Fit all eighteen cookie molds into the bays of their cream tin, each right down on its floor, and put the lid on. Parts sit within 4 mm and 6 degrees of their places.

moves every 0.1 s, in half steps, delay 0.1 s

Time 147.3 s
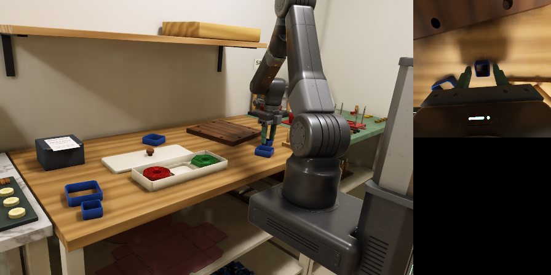C517 R571596559500600500572501570049e565464502

hold
hold
hold
R498500498500500498481
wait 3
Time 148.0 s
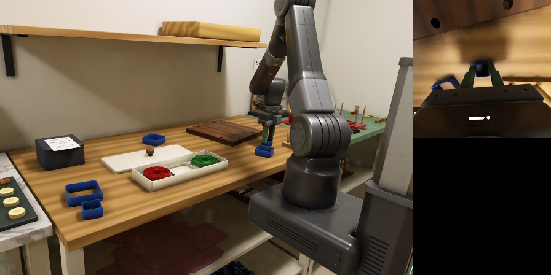C517 R571596559500600500572500570034e565464502

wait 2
R500474498
R497450495
R484448480
R465462462
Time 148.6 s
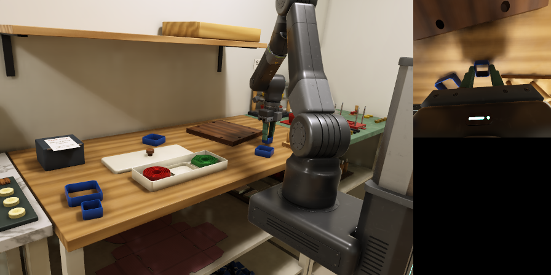C517 R571591558500600500572500570034e566461499

R448470444
R436474432
R430480424500502502500
R426484422
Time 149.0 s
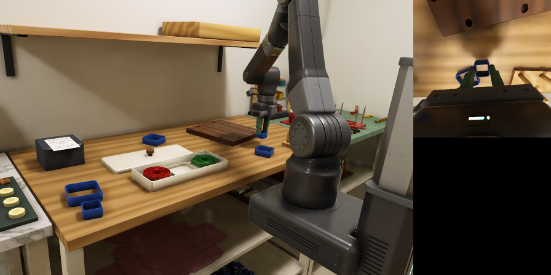C517 R560584548501600500572499570034e562455487

R426486422
R426488423
R426490423500502500500
R424492421
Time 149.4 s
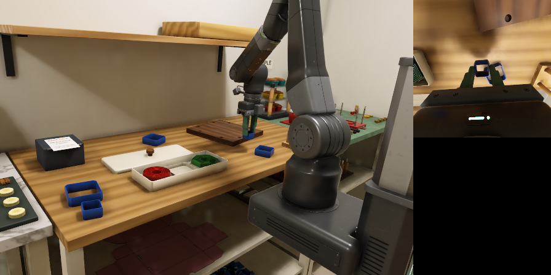C517 R544581532500600500572500569034e558451474

R424492421500502502500
R426490423
R426490423
R426492423
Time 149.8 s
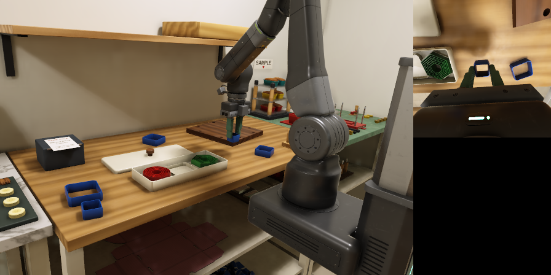C517 R528579515500600501573499568034e555449463

R424492423500502502500
R424492423
R426494423
R426496423498502500500
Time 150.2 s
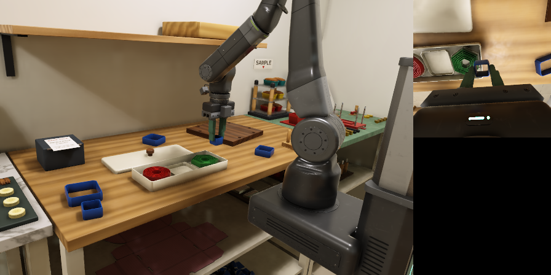C517 R511577499500600501574499567034e552448455

R427498426
R431502431
R439508438
R449512449500502502500
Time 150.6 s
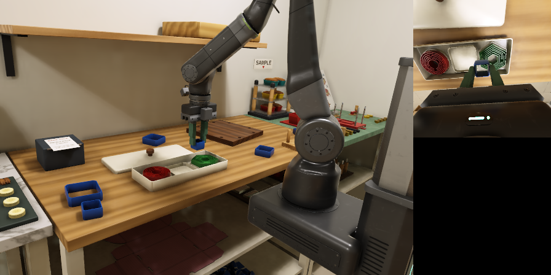C517 R496577483501600501575499567034e546449450

R463514464
R476514477
R488518487
R497522495
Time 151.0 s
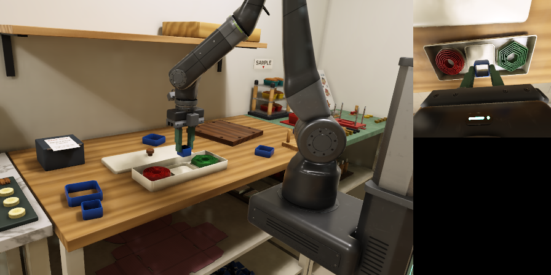C517 R487580474500600501575499566034e540451448

R502520500
R504514503
R502506500
R502502500
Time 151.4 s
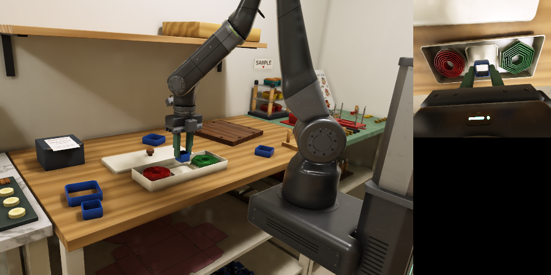C517 R486584474500600500575500566034e536452448

hold
hold
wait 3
R504500503
hold
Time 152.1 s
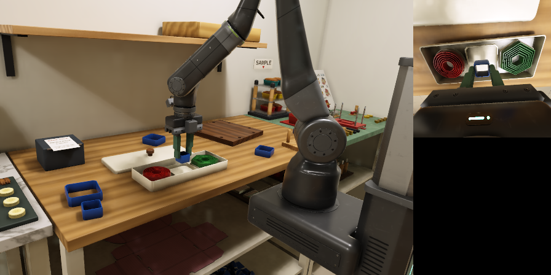C517 R486585474500600501575500566034e536452448

hold
hold
R502508500
R502518500
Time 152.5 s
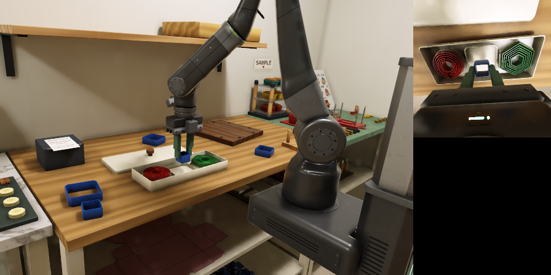C517 R487585474500600501575500566034e536452448

R502532500
R500540500
R500536498
R502524498
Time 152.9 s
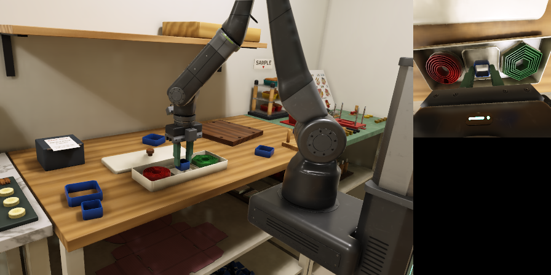C517 R487592474500600500575500566034e530455449

R504512501
hold
R502500500
hold
R502500500500500500524
hold
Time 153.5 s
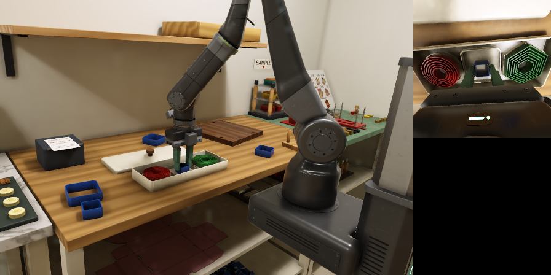C517 R487595474500600500575500566034e527456450

hold
hold
hold
hold
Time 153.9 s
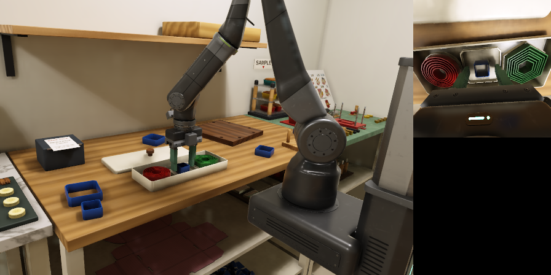C517 R487595474500600500575500566058e527456450

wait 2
R500470500
R499444496
R490446480
R475466462500504500500
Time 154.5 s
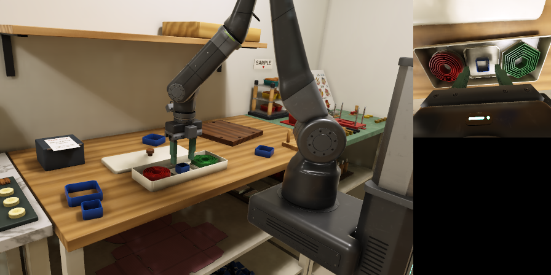C517 R486588473500600500575500566058e532454449

R460476445500506500500
R451480431500508500500
R446486424500510500500
R445492421498510500500
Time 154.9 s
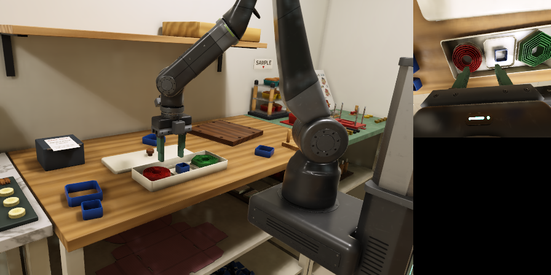C517 R477583460500600501578499562058e534453443

R445494421498508502500
R445496421500508502500
R445496419500508502500
R445498419498508500500
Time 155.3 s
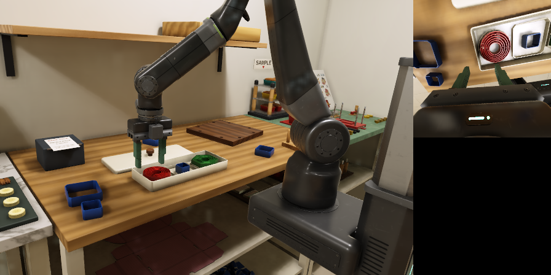C517 R464582443500600501582500557058e528455435

R445498421498510500500
R444500423500510500500
R447504422500508502500
R447506422500508502500
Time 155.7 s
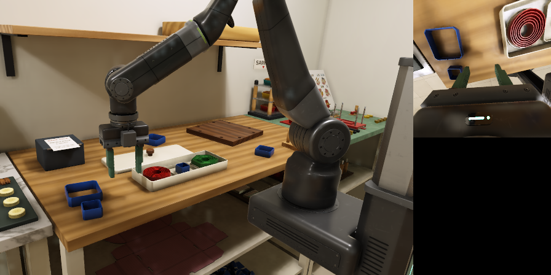C517 R451582426500600501586499551058e521460427

R449510428498508502500
R456516438498506502500
R467518452500506500500
R479518465500504500500
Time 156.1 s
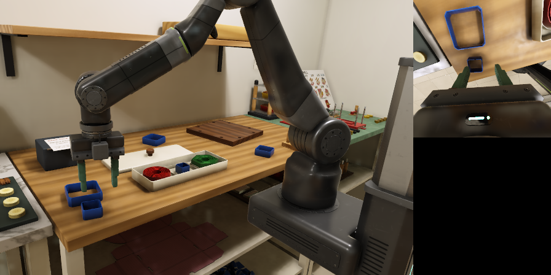C517 R441585411500600500589500546058e514467419

R489520483
R499522496
R502514500
hold
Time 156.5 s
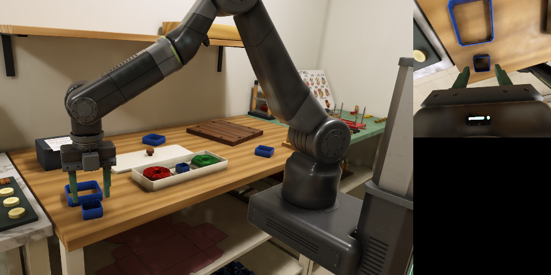C517 R438589408500600500589500545058e509471416

hold
R501516504
R499532504
R500532502
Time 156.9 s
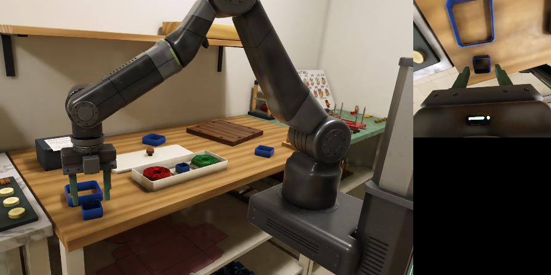C517 R438592408500600500589500545058e509472416

R502520502
hold
R502500500
hold
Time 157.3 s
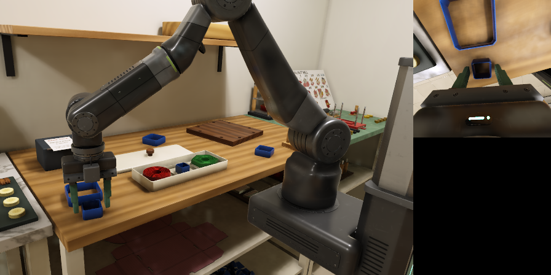C517 R438596408500600500589500545058e506474415

hold
R502500500500502500482
hold
hold
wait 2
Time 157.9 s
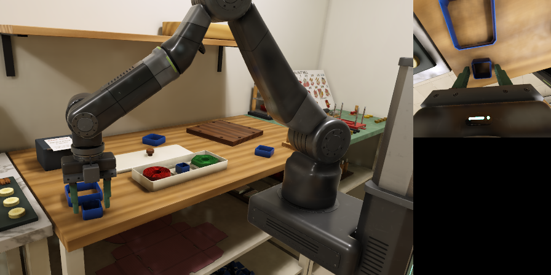C517 R438596408500600500590500544048e506475415

hold
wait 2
R502472500
R503450505
R516448520500496500500
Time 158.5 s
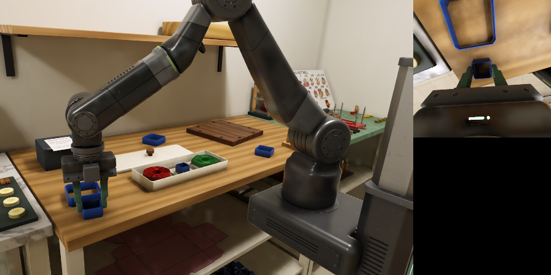C517 R438594408500600500590500544044e507474416

R531462539500494500500
R543468560500494500500
R552472574500492500500
R559476580500492500500
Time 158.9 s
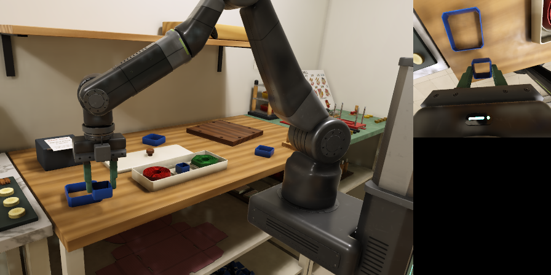C517 R444585416500600500588500547044e514466421

R561480582500492500500
R560484584500490500500
R562486584500490500500
R562488584502492498500
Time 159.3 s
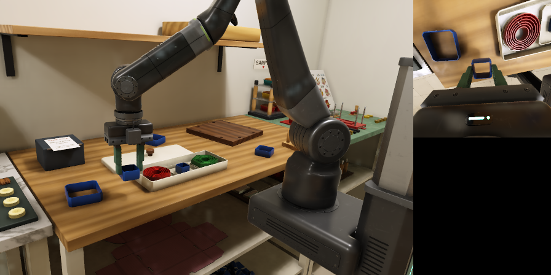C517 R456581433499600499585501553044e524458430

R560488584502492498500
R562490584500490500500
R562490584500490500500
R561494582502490500500
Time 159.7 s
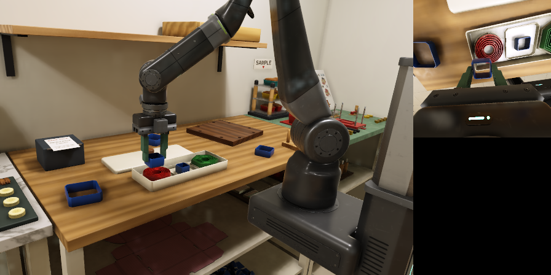C517 R470578451500600500581501559044e533453439

R558500577502492498500
R549504567500494498500
R542510556500494500500
R530512541
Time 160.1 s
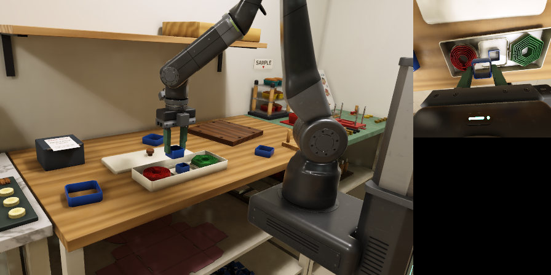C517 R482578468500600500577500564044e539451445

R521512527502496500500
R510516512
R505522503
R502522500
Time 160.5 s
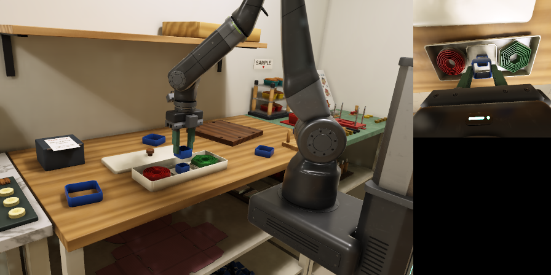C517 R487581474500600500575500566044e539451448

R502516500
hold
hold
hold
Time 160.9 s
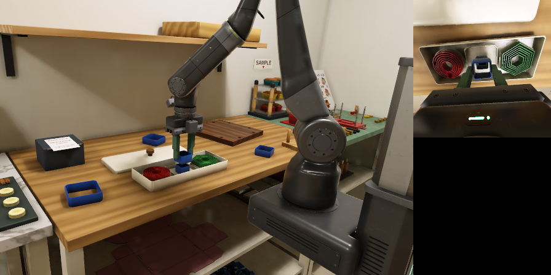C517 R487585474500600500575500566044e536452448

R500504500500502500500
R500512500
R502520500
R502524500
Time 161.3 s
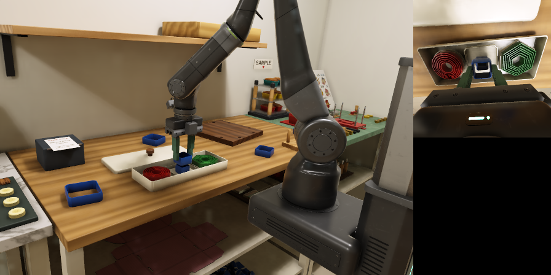C517 R487587474500600500575500566044e535453449

R500528500
R500530498
R502526498
R502518500
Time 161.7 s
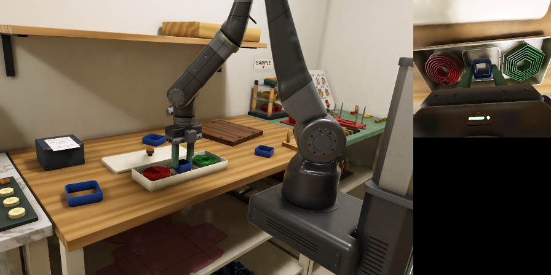C517 R486593474500600500575500566044e529455449

R502508500
R502502500
hold
hold
R502500500500500500524
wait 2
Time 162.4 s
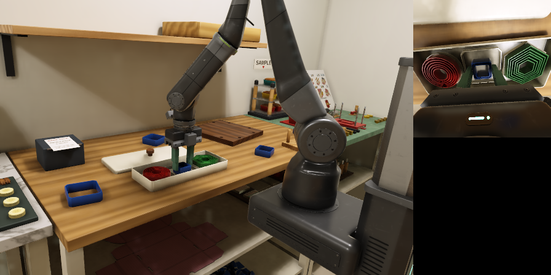C517 R486595474500600500575500566044e527457450

hold
hold
hold
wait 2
R502470498
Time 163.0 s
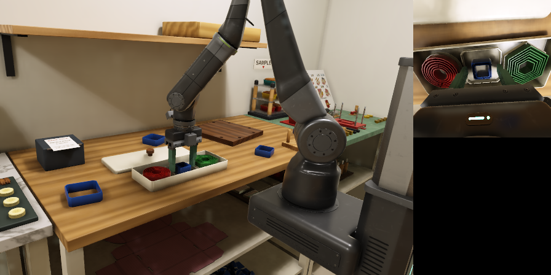C517 R486595474500600500575500566068e527457450

R505444503
R521446519500502500500
R537464536500504500500
R552476554500508500500
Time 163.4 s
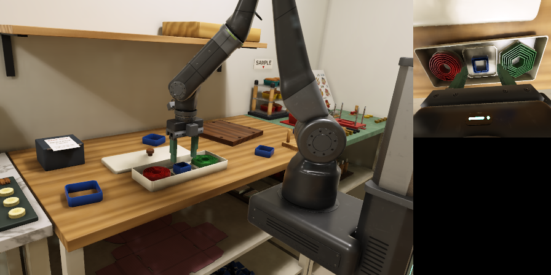C517 R488587476500600500576500565068e535453449

R564482566500510500500
R573488572500510500500
R574492575500510500500
R574494575500510498500
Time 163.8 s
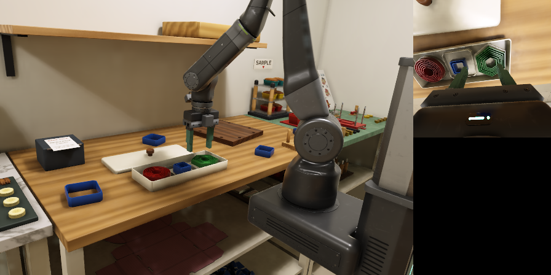C517 R501583489499600500580501560068e544450454

R574496577500510498500
R574498577502510500500
R574500577502510500500
R576500575500510498500
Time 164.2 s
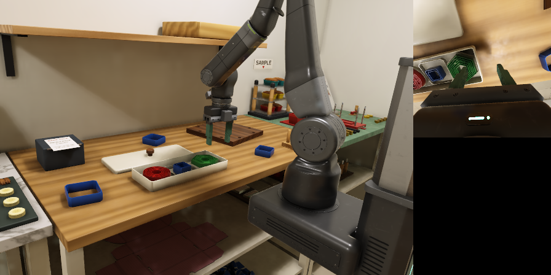C517 R517582505499600500584501554068e550449461

R576500577500510498500
R574498577502510498500
R574498577502510498500
R574500577500510498500
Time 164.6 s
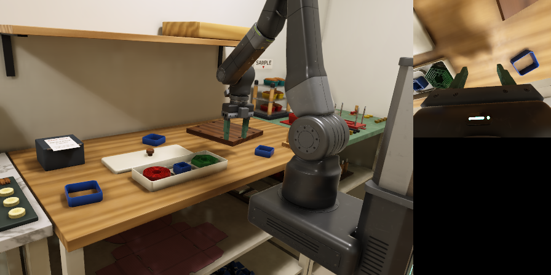C517 R534582521499600500588501547068e555450469

R574500577500510498500
R574498577502510498500
R574498577502510500500
R572500576500510500500
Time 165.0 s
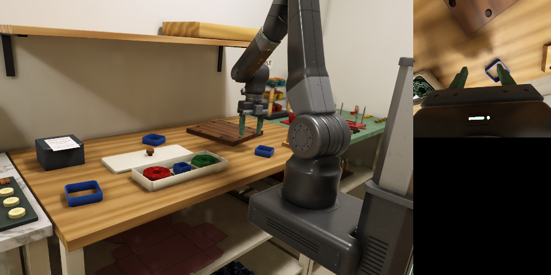C517 R550581538500600500591500541068e560452479

R572500576500510498500
R573498574502510498500
R575498573502510498500
R574498575500510498500
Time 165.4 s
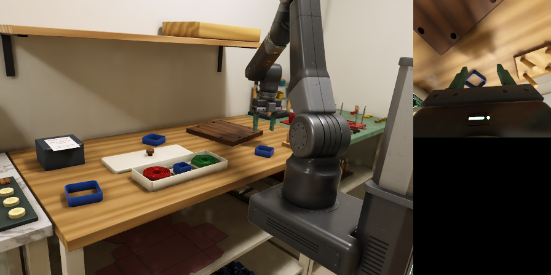C517 R566581554499600500594501534068e565456490

R573500574500510500500
R571500574502510500500
R573498572502510498500
R573498572500510498500
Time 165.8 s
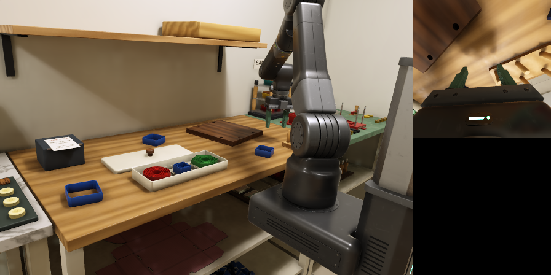C517 R582582570499600500596501526068e572462501

R573498572500510500500
R571498574500510500500
R571500574502510498500
R573502572502510498500
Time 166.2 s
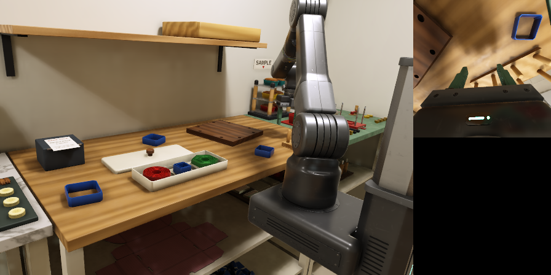C517 R598581587499600499598501519068e580471512

R573506570500510500500
R566512567500510500500
R557516559502508498500
R544516544502506498500
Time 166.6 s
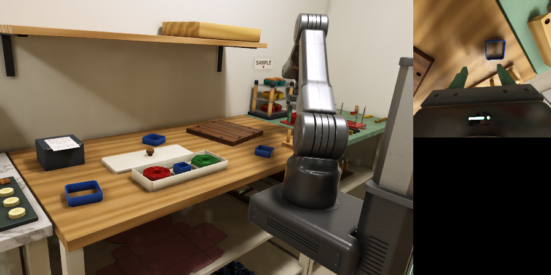C517 R614583602499600499599501511068e588484524

R531516529
R516520513
R504522503
R498514498
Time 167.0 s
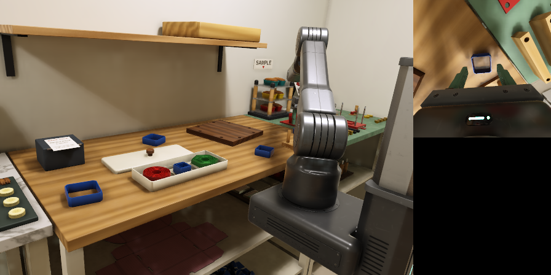C517 R621588610500600500600500509068e592492530

hold
R500498498500502500500
hold
hold
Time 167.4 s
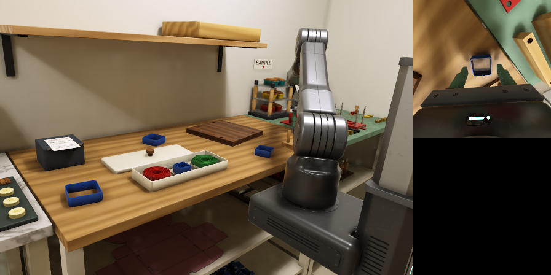C517 R621590610500600500600500508068e592493530

R499498496
hold
R499502496
R497512493500498500500
